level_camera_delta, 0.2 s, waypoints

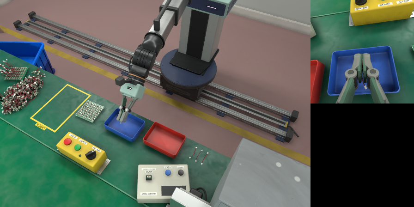R -120 729 524, -35 59 -72, -85 11 51, 1. Camera 786, 0 78 63, 100 0 0

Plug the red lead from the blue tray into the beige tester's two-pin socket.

R502478492492519474499
